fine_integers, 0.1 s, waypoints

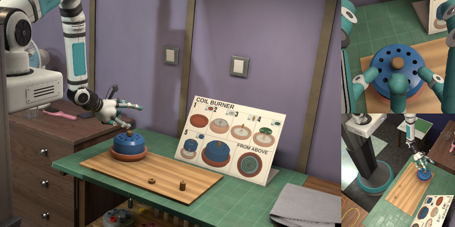R 671 12 179, 78 -32 -54, -63 -39 -68, 84, tips 0 -90 147, 86 -28 147, 23 31 147, 13 -17 93, -37 -12 147. Camera -657 -825 693, 87 41 -29, 44 -89 7
67051,1163,17878,-20155,15633,-13473,8421,0,-9014,14654,8552,-2784,14665,2294,3112,14675,1269,-1737,9314,-3716,-1187,14664

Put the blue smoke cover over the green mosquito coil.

63913,2475,22635,-20151,15659,-13491,8444,0,-8980,14669,8546,-2789,14668,2342,3202,14724,1275,-1740,9287,-3730,-1176,14653
